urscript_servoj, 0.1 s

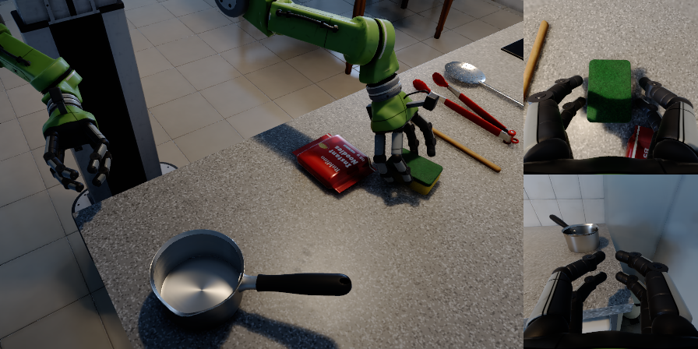R joints -18 -60 71 81 107 32 -32, 542 -161 85, 98 -13 -18, -13 -99 2, 13, tips 18 -15 146, 18 14 147, -18 15 147, -18 -14 147. L joints 14 48 18 30 19 -72 111, 799 382 32, 54 15 -83, 27 -96 0, 80, tips 18 48 147, 18 -48 147, -18 -48 146, -18 48 147. Torso joints 725. Camera 1124 -189 601, -58 39 -72, 56 83 1
servoj([-0.3080, -1.0559, 1.2348, 1.4161, 1.8635, 0.5579, -0.5592]) # right
rq_move(228) # right
set_thumb([0.018, -0.015, 0.146]) # right
set_index([0.018, 0.014, 0.147]) # right
set_middle([-0.018, 0.015, 0.147]) # right
set_ring([-0.018, -0.014, 0.147]) # right
servoj([0.2457, 0.8333, 0.3090, 0.5169, 0.3279, -1.2493, 1.9451]) # left
rq_move(93) # left
set_thumb([0.018, 0.048, 0.147]) # left
set_index([0.018, -0.048, 0.147]) # left
set_middle([-0.018, -0.048, 0.146]) # left
set_ring([-0.018, 0.048, 0.147]) # left
set_torso([0.725])

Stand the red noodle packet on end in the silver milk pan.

rq_move(229) # right
rq_move(92) # left
set_index([0.018, -0.047, 0.147]) # left
